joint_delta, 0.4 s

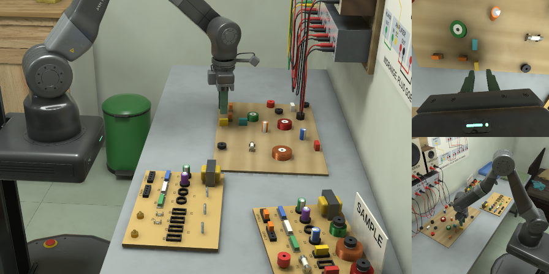R joints -26 42 92 -1 46 17, 519 147 72, 0 -1 -100, 16 -99 1, 27. Torso joints 405. Base. Camera 565 -1333 735, -6 89 -46, 100 7 1

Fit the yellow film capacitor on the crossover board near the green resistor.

R495525491509487504500 B500500500
